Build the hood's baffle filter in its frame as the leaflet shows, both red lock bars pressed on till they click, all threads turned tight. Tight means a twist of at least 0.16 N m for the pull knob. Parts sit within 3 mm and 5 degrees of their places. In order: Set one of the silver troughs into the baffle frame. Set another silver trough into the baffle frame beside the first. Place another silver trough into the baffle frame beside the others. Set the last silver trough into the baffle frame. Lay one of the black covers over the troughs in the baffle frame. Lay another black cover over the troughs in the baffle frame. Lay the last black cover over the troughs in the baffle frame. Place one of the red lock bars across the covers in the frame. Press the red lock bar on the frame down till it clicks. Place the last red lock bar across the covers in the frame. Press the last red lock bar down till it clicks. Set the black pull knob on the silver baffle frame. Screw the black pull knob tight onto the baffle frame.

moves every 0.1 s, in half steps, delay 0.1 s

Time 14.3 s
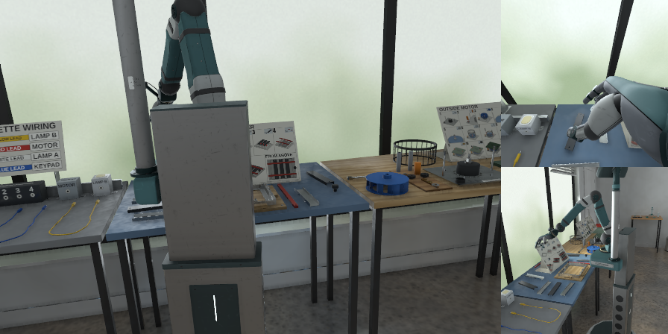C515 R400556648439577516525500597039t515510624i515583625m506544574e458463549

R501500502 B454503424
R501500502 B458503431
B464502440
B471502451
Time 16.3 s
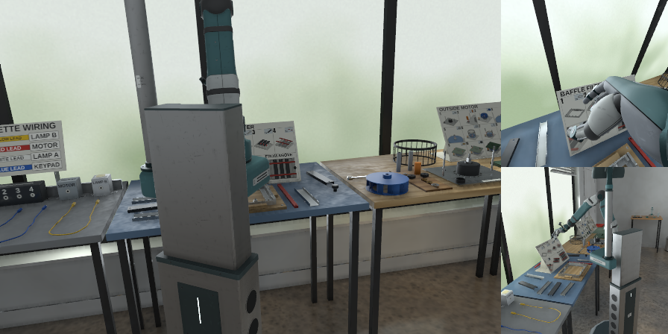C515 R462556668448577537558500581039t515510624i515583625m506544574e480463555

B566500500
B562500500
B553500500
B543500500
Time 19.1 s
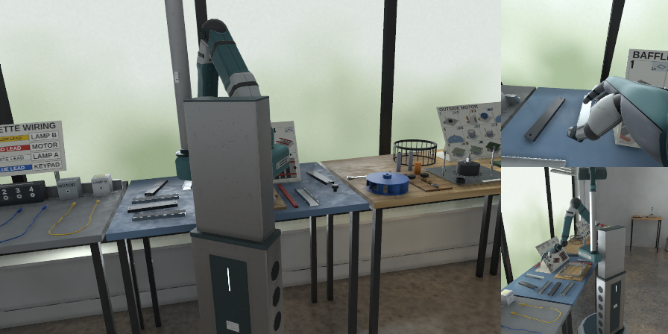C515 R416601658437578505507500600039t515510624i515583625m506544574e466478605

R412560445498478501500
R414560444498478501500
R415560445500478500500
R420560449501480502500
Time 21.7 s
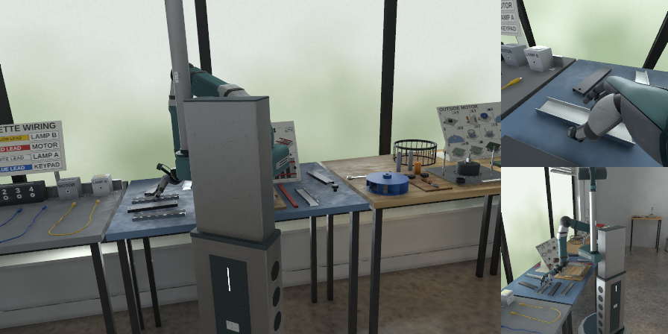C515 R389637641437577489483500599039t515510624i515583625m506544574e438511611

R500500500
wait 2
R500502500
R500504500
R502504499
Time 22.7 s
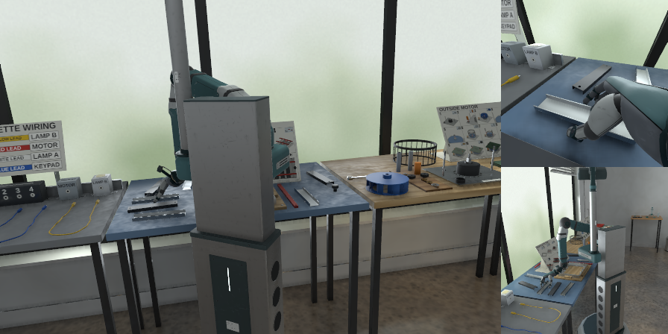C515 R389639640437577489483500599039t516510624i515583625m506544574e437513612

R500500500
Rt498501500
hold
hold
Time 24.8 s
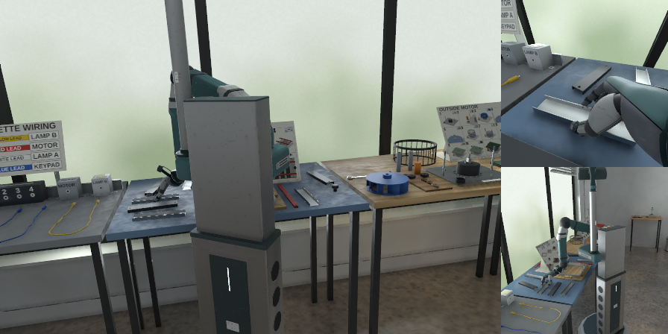C515 R389638641437577489483500599022t515521624i516570625m506544571e437512612

R500474500m500500497
R500454500m500500497
R502438499
R502432499m500500497
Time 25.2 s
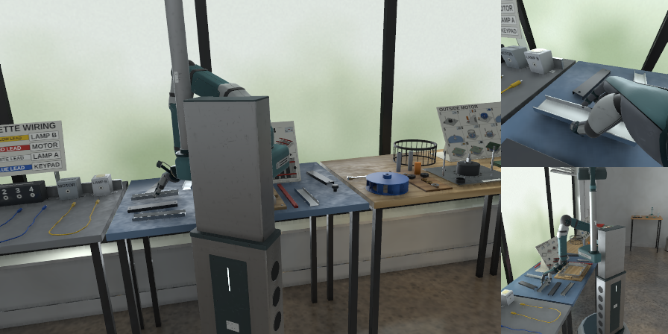C515 R389632641437577489483500599022t515521624i515570625m506544567e439508611

R500432500500502503500
R500446500499504506500m500500497
R500472497498504507500
R500492497498504507500
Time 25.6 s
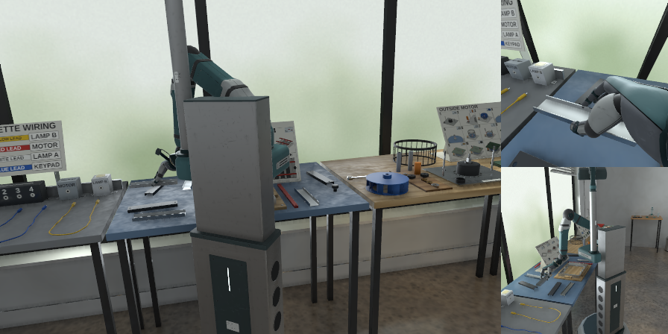C515 R389619641435575490485500599022t515521624i515570625m506544564e444496606

Rm500501499
hold
R500500500
hold
B499500499
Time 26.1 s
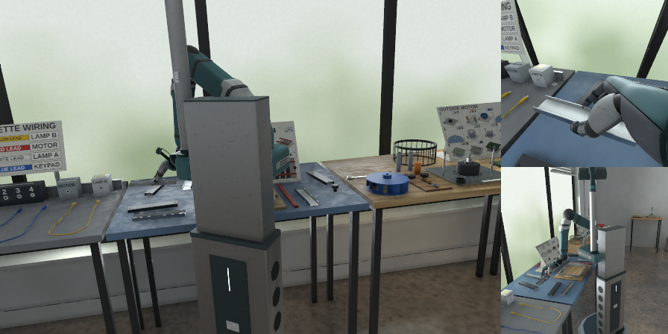C515 R389619641433574491486500599022t515521624i515570625m506545563e444496606

B494500494
B487500485
B479500476
R502498499 B471501468
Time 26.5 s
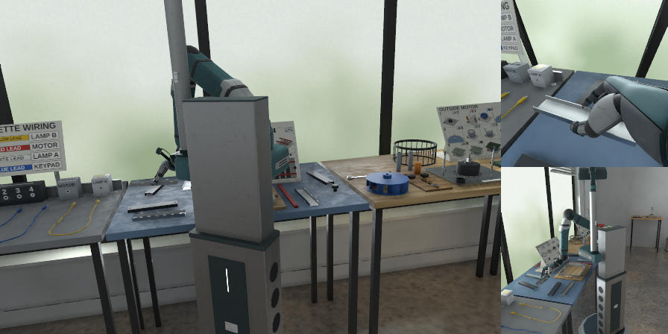C515 R390620641433574492488500599022t515521624i515570625m506545563e444496605

B464501461
B457502454
R500500500 B451502447
B445503440
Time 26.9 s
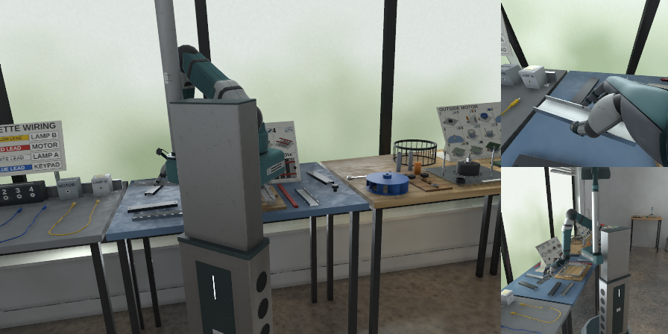C515 R393619639433574499498500600022t515521624i515570625m506545563e443496598

B440504435
B435504430
B431505427
R500500500500500500500 B428505423
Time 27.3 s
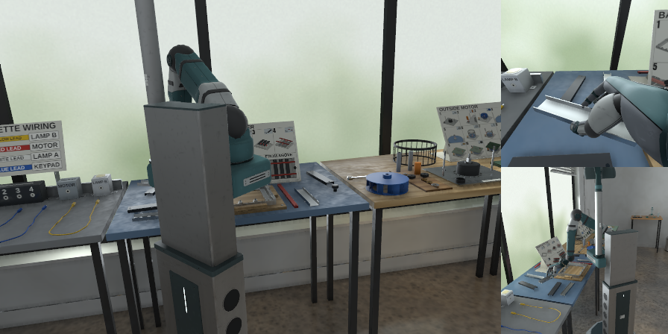C515 R399619635434574511517500599022t515521624i515570625m506545563e441496585

B426505421
B425506420
B424506417
B424506418
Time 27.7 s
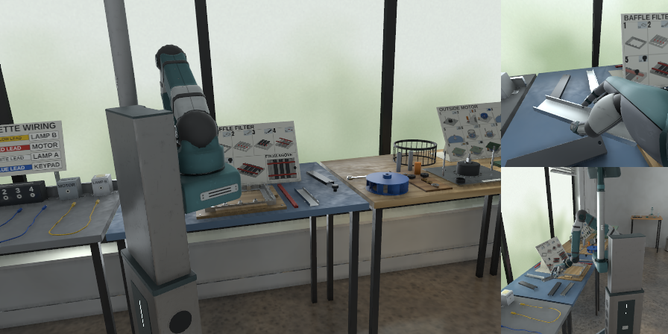C515 R406620627439574528542500591022t515521624i515570625m506545563e432496567

B425506420
B426506421
B429505425
Rt500513498 B432505428
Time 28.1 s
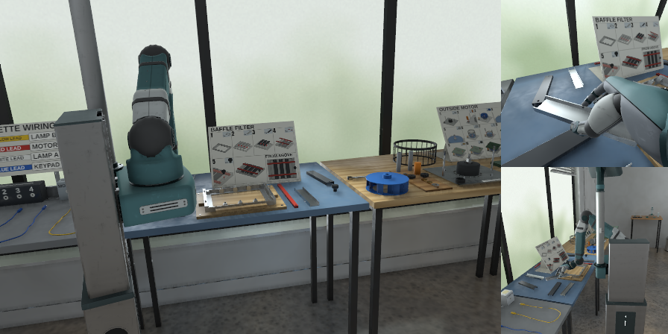C515 R409620619447574541561500579022t515521624i515570625m506545563e421496554

B436505431
B441504437
B446503444
B452503450
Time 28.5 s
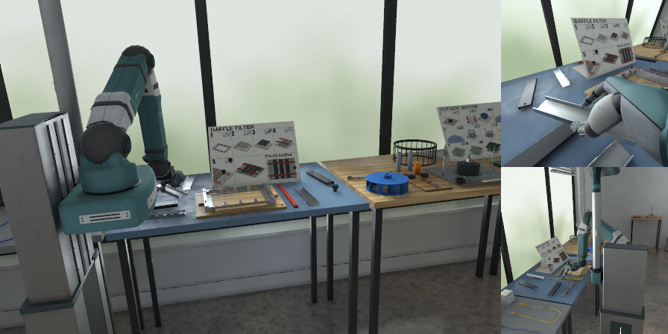C515 R411620612455574550574500567022t514520624i515570625m506545563e413496548

R500500500 B458503455
B465502463
B473502473
R500498500 B480501481
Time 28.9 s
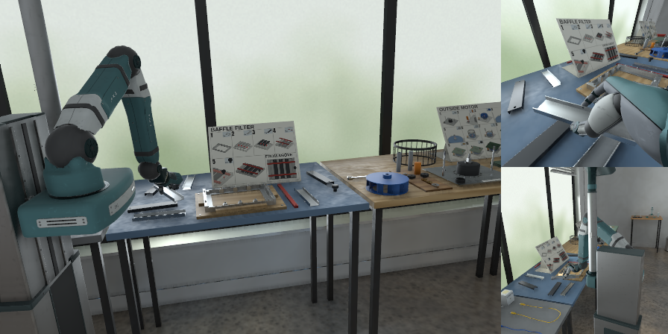C515 R411620607462574556583500556022t514520624i515570625m506545563e404496543

B488501488
R500500500
R500500500
hold
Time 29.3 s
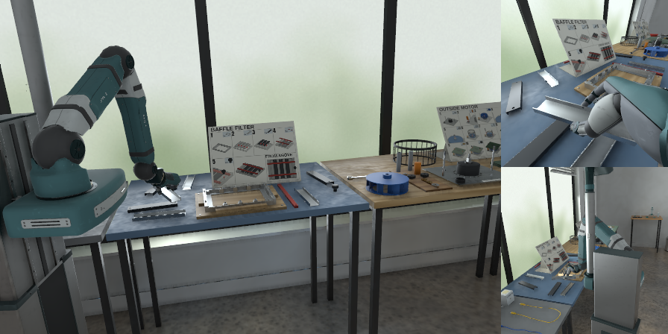C515 R409619606464574557584500554022t514520624i515570625m506545563e401496542

hold
hold
hold
hold
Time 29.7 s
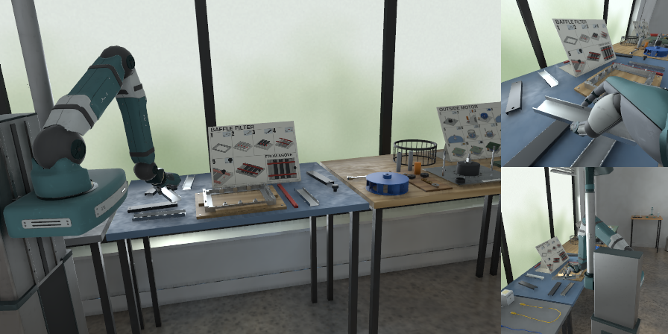C515 R410619606464574557585500553022t514520624i515570625m506545563e401496542

hold
hold
R522500502500504500500 B500500500
R547500508502508499500
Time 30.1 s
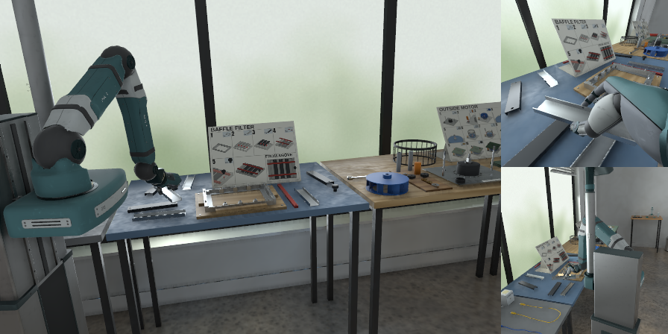C515 R411619606464574557585500553022t514520624i515570625m506545563e402496541

R575498514502512499500
R592498519502516499500
R603498520500518497500
R607500519500516497500
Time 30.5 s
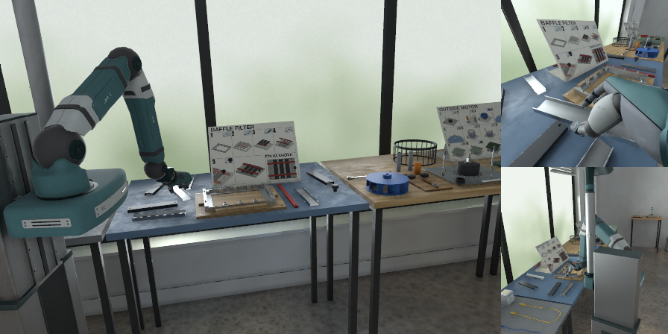C515 R426619609470574561589499545022t514520624i515570625m506545563e410499540

R609500518500516497500
R609498518500516497500
R610498519502516496500
R612498518502514496500
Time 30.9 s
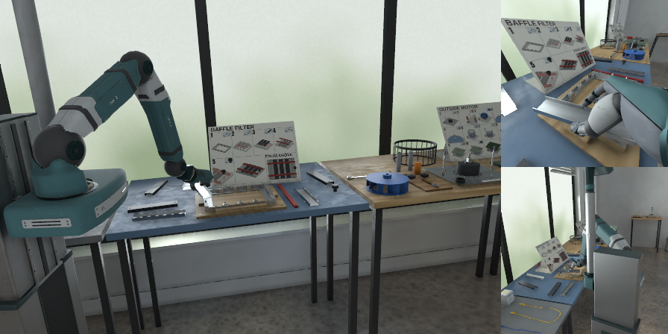C515 R448619614479574564594497535022t514520624i515570625m506545563e418503539

R612498518500514497500
R609498518502514499500
R609498518502514499500
R609500518500512497500
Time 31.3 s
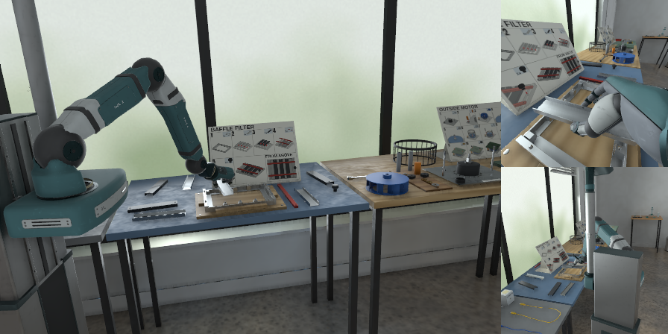C515 R468619618485574566596496527022t514520624i515570625m506545563e425507538

R609500518500510497500
R609502518502510496500t502514498
R599510515502510496500
R584522512500508497500
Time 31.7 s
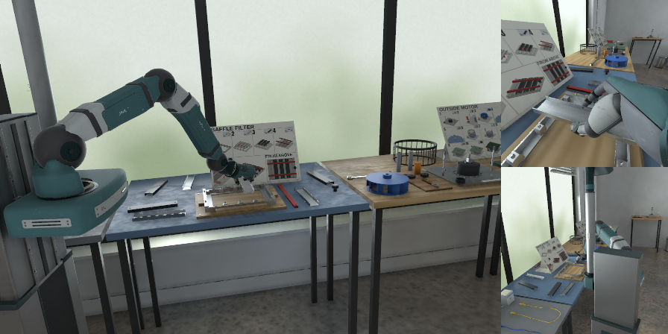C515 R492620623492574567598494518022t514520625i515570625m506545563e434518536

R553532506
R524536501
R505526496
R500510497502500499500
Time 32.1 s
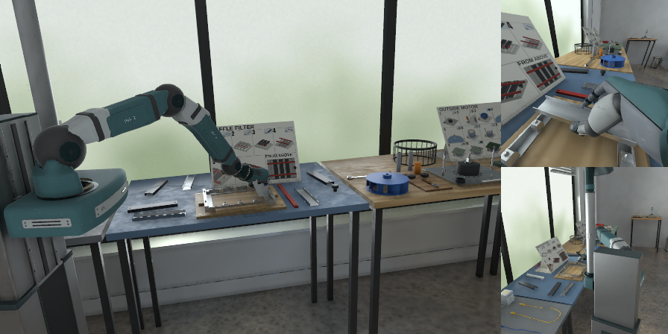C515 R501626624494574567599493515022t515520625i515570625m506545563e437527537

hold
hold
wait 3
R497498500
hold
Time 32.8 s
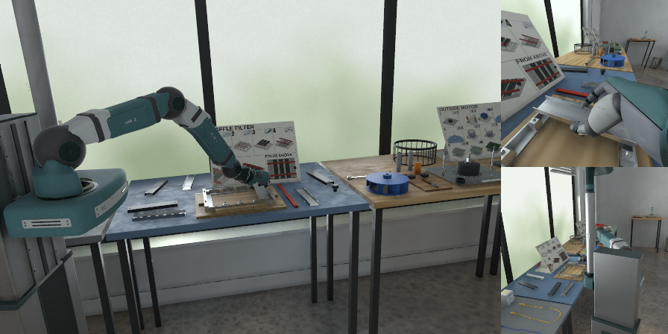C515 R501627624495574567599493515022t515520625i515570625m506545563e437527537

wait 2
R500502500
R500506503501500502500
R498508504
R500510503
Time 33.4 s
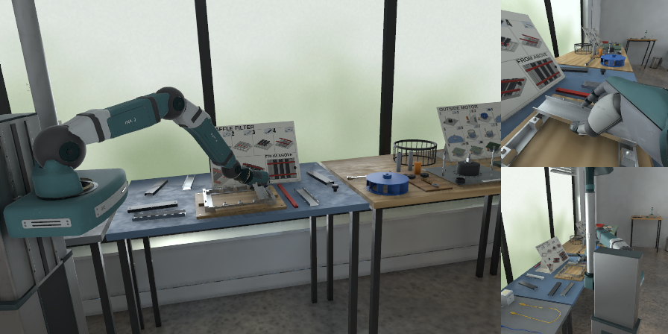C515 R501628624495573568599493515022t515521625i515569625m506545563e437528537

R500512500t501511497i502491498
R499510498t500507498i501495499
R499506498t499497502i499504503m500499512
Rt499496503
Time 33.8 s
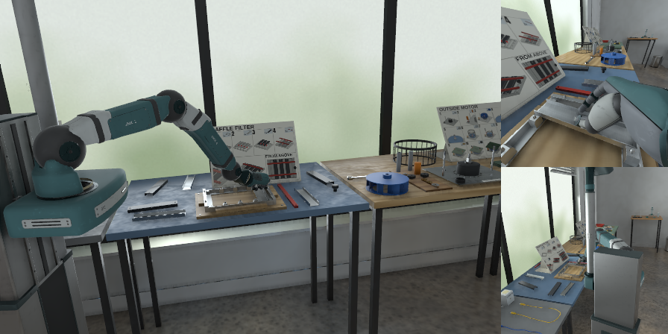C515 R501630625495573568599493515000t516537621i517555622m506545563e437530537

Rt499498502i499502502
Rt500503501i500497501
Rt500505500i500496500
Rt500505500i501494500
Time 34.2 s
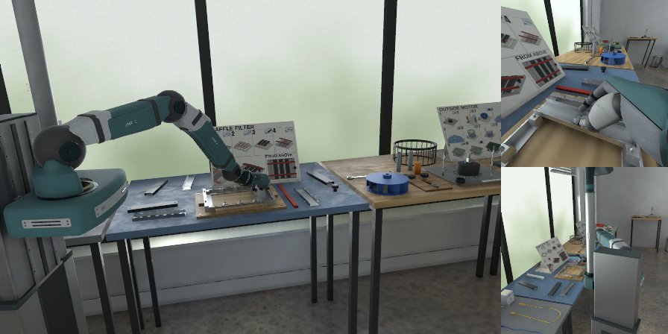C515 R501630625495573568599493515003t515534624i516559626m506544575e437530537

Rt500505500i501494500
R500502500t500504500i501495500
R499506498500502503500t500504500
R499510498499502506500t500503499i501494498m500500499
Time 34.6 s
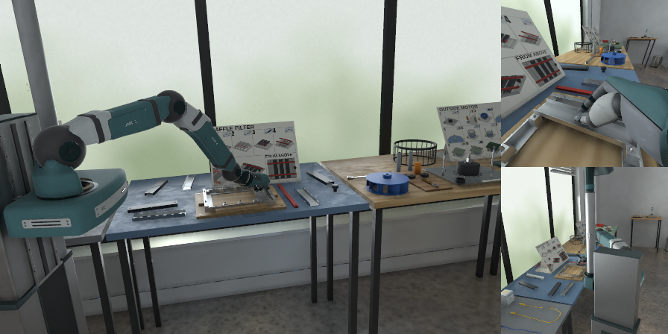C515 R501630625494573568599493515000t515540625i517553626m506544575e437530537

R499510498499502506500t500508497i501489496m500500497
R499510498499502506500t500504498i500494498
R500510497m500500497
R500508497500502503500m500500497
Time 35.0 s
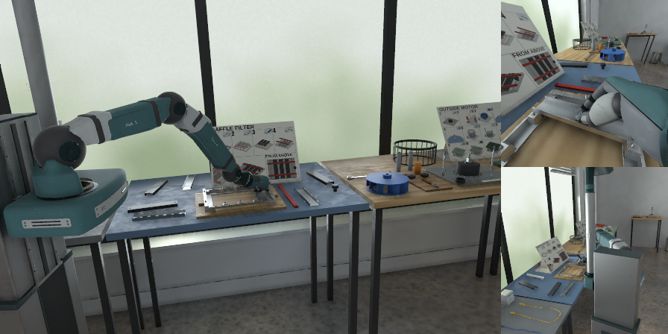C515 R500632624493573568599497513000t515540624i517551626m506544572e437531538

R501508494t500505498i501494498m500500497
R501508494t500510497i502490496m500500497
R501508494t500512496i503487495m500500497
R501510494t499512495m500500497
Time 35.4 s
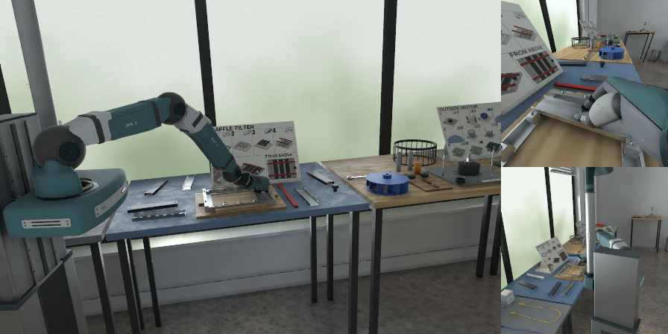C515 R500632624493573568599498513000t517541624i517551625m506544568e437531537

R501512494t498505498i500494498m500500497
R500500500t497501499i498498499
R502498499m500501500
R502500499m500500502
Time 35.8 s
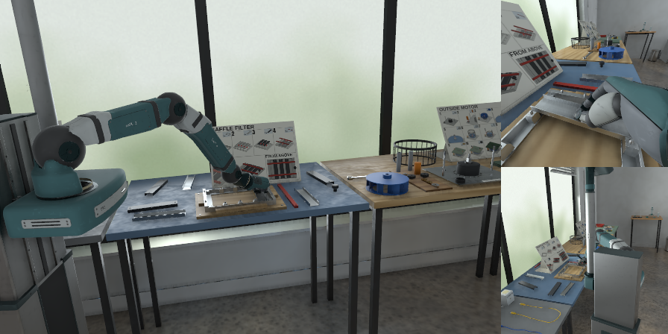C515 R500633623493573568599498513000t518541624i518552626m506544565e437531537

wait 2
Rm500500501
Rt498502499i500498499m500500501
R500500497t498499499i500501500m500500502
R500498497498500501500t498495500i499506501m500500505
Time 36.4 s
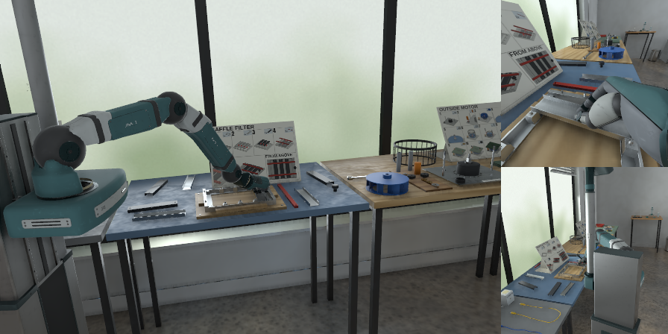C515 R500632623493573568599498513000t517540624i517552626m506544567e437531537

Rt499491501i499510501m500500506
R501496502i499509500
hold
Ri499503500
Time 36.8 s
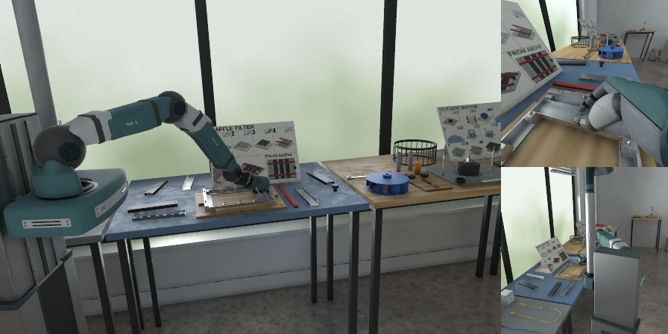C515 R501632623492574567599499512003t515534624i516560626m506544574e437531537

R499502498
R499502496
R501502494501502502500i499501500
R501502494t499499500i500498499
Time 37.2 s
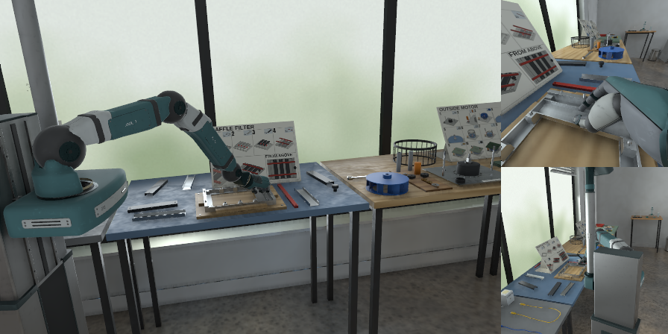C515 R501632623493574567599499512004t516534624i516561626m506544574e437530537

R501502494t499504499i501494498m500500498
R501500494t499508498i501490497m500500497
Rt500510497i502489496m500500497
Ri501493498m500500497
